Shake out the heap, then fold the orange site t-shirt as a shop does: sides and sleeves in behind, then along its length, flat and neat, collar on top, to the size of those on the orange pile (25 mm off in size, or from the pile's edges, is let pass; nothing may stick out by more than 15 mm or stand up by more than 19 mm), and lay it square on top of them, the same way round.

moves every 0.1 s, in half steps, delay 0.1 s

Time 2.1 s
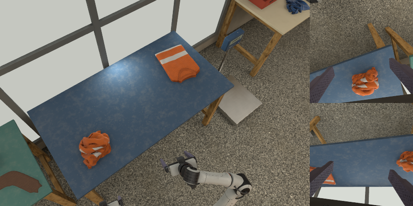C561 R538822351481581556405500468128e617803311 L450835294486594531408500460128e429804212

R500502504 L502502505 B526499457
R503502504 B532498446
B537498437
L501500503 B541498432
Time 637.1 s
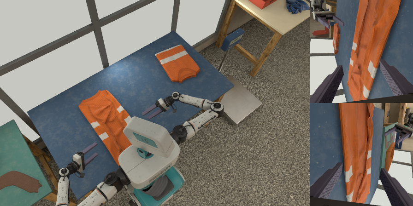C561 R496896447418542460460409488087e615850438 L415895384555540573493590456084e399842267

R501500498497500505500e500500500 L500502496507506504504e504540493
R501500498e498502499 L499502497510506503500e506542494
R503500502498500503500e501500498 L499502497509506505500e506540494
R504502500497500505503e504528489 L500502496507506504500e510542494
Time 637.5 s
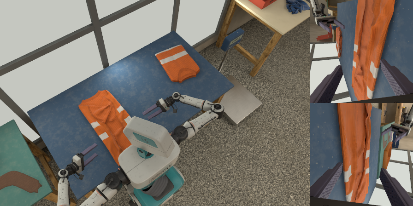C561 R496895447417539459462408489087e615852437 L414895383557537573488592462088e400851266

R502500501498500508500e504548484 L498502495507506504500e512552495
R502498501497500505500e504544484 L500502496509508505500e514560496
R502498501498500503500 L503500499510506503500e508542502
hold
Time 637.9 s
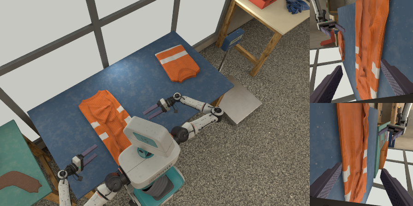C561 R497895447416535459466407491090e616860434 L415895383560534572484594469088e403861265

hold
R500500500
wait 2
B498500500
B490500500
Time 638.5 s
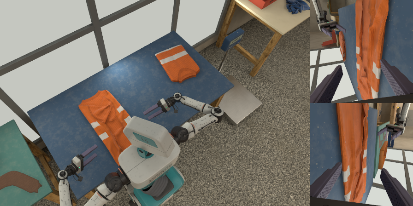C561 R497895447416535459466406491090e616860434 L415895382560534573484594469088e403862265

B477500500
B463500499
B451500499
B444500499
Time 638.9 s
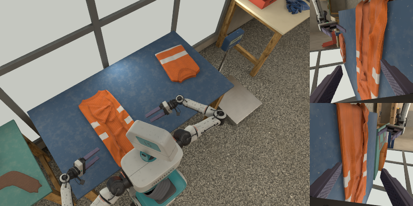C561 R504896438416535459466406491090e625860422 L422896373560534572484594469088e412861253

B441500500
B442500500
B446500499
B454500499
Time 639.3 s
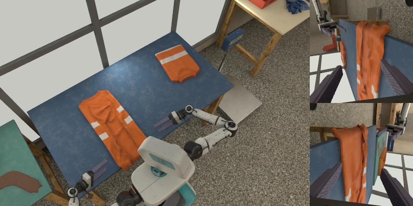C561 R520895417416535459466406491090e641860402 L438895353560534572484594470088e427862233

B466500500
B480500500
hold
hold
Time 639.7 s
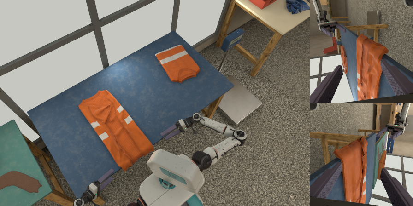C561 R529895407415535460466406491090e647860393 L446895342560534572484594470088e433862225

B500500500
R498500499501498498500 L501500503499502502500
R497500498503496495500 L503500504495504504500
R492504502504492493500 L501504507494508506500
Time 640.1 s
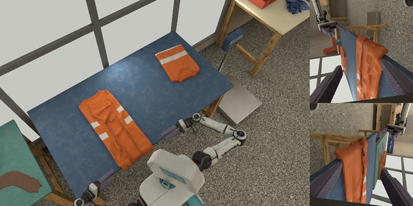C561 R528895407416536459465407490090e646858395 L446895343561535571482593469088e432860226

R492504502505490491500 L502504508493510508500
R494502499505490491500 L505504507492508507500
R493502496507492492500 L505504507492508507500
R492504498507492492500 L504504509492510509500
